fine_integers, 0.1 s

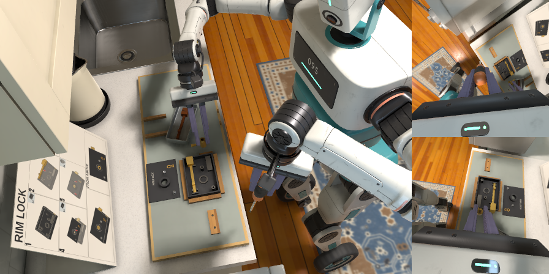R 439 -62 998, 10 53 -84, 98 -18 0, 16. L 383 222 1165, 12 -12 -99, 80 -57 17, 28. Base. Camera 565 574 1932, -12 -56 -82, -94 34 -9
43947,-6170,99799,-20837,-17301,-6123,1645,38332,22181,116522,26484,13579,791,2850,0,0,0

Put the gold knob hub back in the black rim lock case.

45665,-1840,100108,-20846,-17297,-6151,0,38336,22199,116532,26476,13571,782,5,-7,1,1
